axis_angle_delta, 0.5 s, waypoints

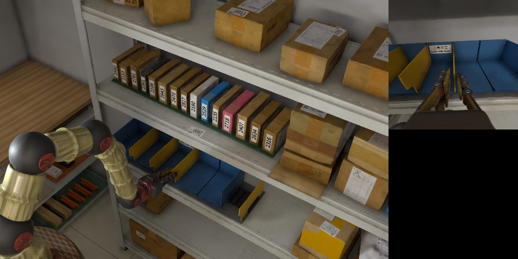R 748 21 89, 94 1 -35, 1 -100 0, 15. Base. Camera -233 -796 1483, 61 43 -67, 58 -81 0

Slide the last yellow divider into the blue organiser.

position: -2.4 -0.3 0.0; rotation: 0.86 0.41 0.31 0.1
base: 0.0 0.0 0.0
